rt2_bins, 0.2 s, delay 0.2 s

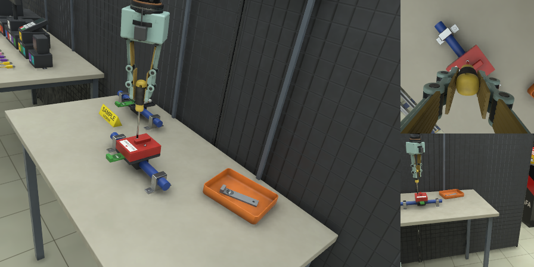R 926 -166 267, 0 0 -100, 79 -61 0, 32. Base. Camera 526 -1027 651, 54 70 -47, 83 -53 16

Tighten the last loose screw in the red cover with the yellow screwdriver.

0 128 129 128 128 128 66 222 128 128 128
